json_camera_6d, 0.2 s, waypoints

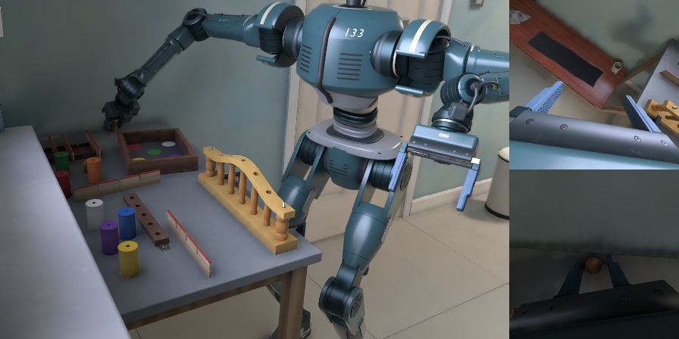R -489 -153 1679, -50 50 71, 69 -27 68, 43. L 308 44 872, -38 91 -17, -83 -26 50, 110. Base. Camera 586, 5 -91 -41
{"right": {"position": [-0.489, -0.153, 1.679], "rotation": [-0.526, -0.824, 0.210, 0.687, -0.266, 0.677], "gripper": 0.043}, "left": {"position": [0.308, 0.044, 0.872], "rotation": [-0.407, -0.332, -0.851, -0.830, -0.256, 0.496], "gripper": 0.110}, "base": [0.000, 0.000, 0.000]}

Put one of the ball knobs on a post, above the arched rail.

{"right": {"position": [-0.489, -0.153, 1.679], "rotation": [-0.526, -0.824, 0.210, 0.687, -0.265, 0.677], "gripper": 0.003}, "left": {"position": [0.308, 0.044, 0.872], "rotation": [-0.407, -0.332, -0.851, -0.830, -0.256, 0.496], "gripper": 0.110}, "base": [0.000, 0.000, 0.000]}
